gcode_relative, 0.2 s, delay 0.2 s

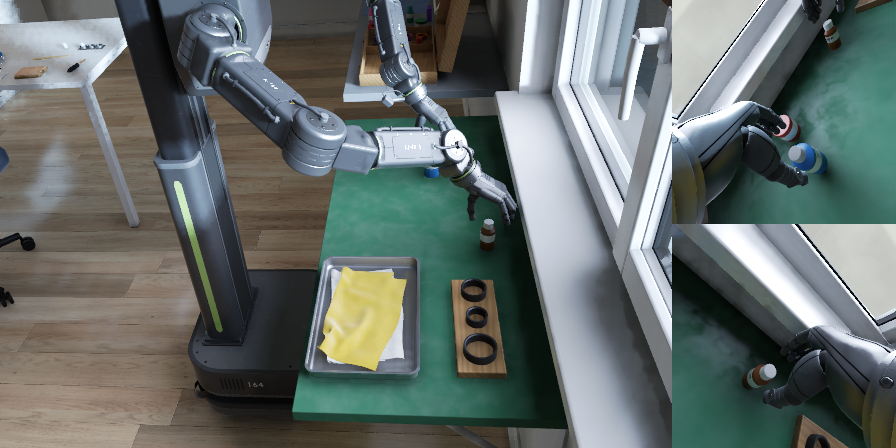R 617 -246 92, 0 0 -100, 100 -1 0, 54, tips 12 6 105, 18 73 105, 3 73 105, -11 73 102, -23 75 92. L 508 56 98, 0 0 -100, -91 42 0, 65, tips 12 0 105, 18 -78 105, 3 -78 105, -11 -79 102, -23 -78 91. Base. Camera 457 -1319 901, -12 79 -61, 99 9 -9

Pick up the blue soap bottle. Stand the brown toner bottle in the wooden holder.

T1 G91 G1 X1.5 Y4.4 Z-9.3 A0.0 B0.0 C-0.3 S51.0
T1 M100 (thumb) -0.1 2.4 0.0
T1 M100 (index) 0.0 -2.3 0.0
T1 M100 (middle) 0.0 -2.3 0.0
T1 M100 (ring) 0.0 -2.3 0.0
T1 M100 (little) -0.1 -0.3 -0.1
T2 G91 G1 X0.1 Y0.1 Z-10.8 A0.0 B0.0 C0.0 S59.1
T2 M100 (thumb) -0.1 -4.5 0.0
T2 M100 (index) 0.0 3.6 0.1
T2 M100 (ring) 0.5 1.1 0.0
T2 M100 (little) 0.1 1.2 0.1
